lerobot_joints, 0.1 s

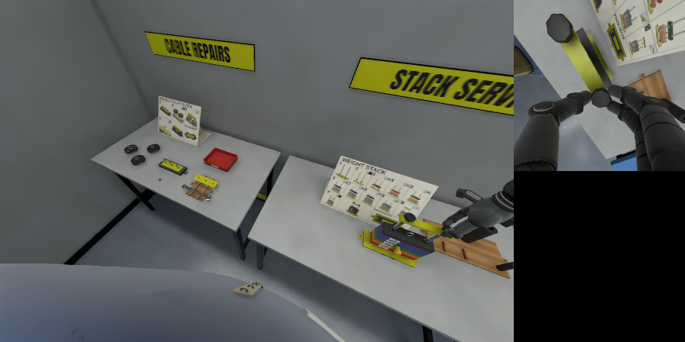R joints 99 68 -106 112 -82 1 166, 646 -487 287, -1 1 -100, 85 -53 -1, 26, tips 0 -25 177, 15 23 178, -15 24 178. Torso joints 895. Base. Camera 126 24 888, 59 29 -75, 43 -90 -1
{"j1.pos": 99.2, "j2.pos": 68.3, "j3.pos": -105.7, "j4.pos": 111.9, "j5.pos": -82.0, "j6.pos": 0.9, "j7.pos": 165.5, "grip.pos": 17, "thumb_x.pos": 0.0, "thumb_y.pos": -24.8, "thumb_z.pos": 176.8, "index_x.pos": 15.2, "index_y.pos": 23.5, "index_z.pos": 178.4, "middle_x.pos": -15.2, "middle_y.pos": 23.8, "middle_z.pos": 177.9, "t1.pos": 894.7, "forward.pos": 0.0, "left.pos": 0.0, "turn_left.pos": 0.0}

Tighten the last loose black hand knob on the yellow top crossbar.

{"j1.pos": 105.6, "j2.pos": 67.7, "j3.pos": -113.7, "j4.pos": 112.3, "j5.pos": -78.9, "j6.pos": 2.4, "j7.pos": 149.8, "grip.pos": 22, "thumb_x.pos": 0.0, "thumb_y.pos": -28.8, "thumb_z.pos": 176.8, "index_x.pos": 15.2, "index_y.pos": 28.5, "index_z.pos": 178.4, "middle_x.pos": -15.2, "middle_y.pos": 27.8, "middle_z.pos": 177.9, "t1.pos": 892.4, "forward.pos": 0.0, "left.pos": 0.0, "turn_left.pos": 0.0}
